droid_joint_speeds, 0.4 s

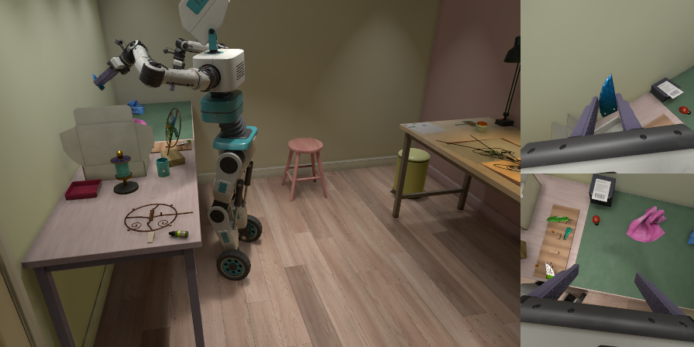R joints 97 68 -78 125 -89 87 -146, 431 -247 1072, 31 14 -94, 41 -91 0, 128. L joints 123 67 -98 124 63 -77 56, 547 303 1212, 81 10 -57, 1 -99 -15, 39. Torso joints 397. Base. Camera -531 1921 1579, 17 -88 -43, -98 -18 -2

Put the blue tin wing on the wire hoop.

[0.00, 0.00, 0.00, 0.00, 0.00, 0.00, 0.00, 0.00, 0.09, 0.53, -0.04, 0.01, -0.13, -0.24, -0.69, 0.72, 0.000, 0.000, 0.000, 0.000]
